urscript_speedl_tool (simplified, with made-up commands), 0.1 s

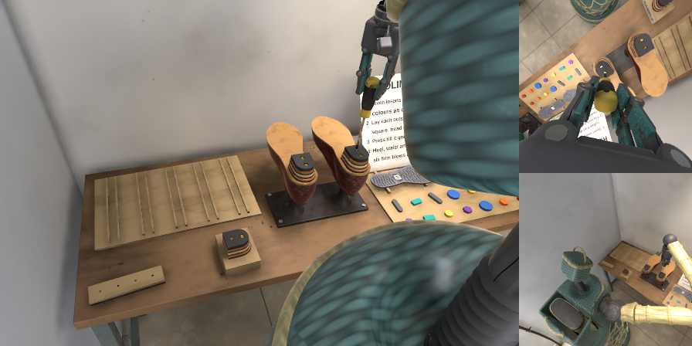R 272 428 774, 0 100 -1, -83 0 55, 30. Base. Camera 822, 2 67 74, 100 -3 0

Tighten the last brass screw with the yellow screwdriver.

speedl(in_tool([-0.010, 0.001, 0.000, 0.02, 0.02, 1.87]), a=5)
rq_move(255)
set_base([0.000, 0.000, 0.00])
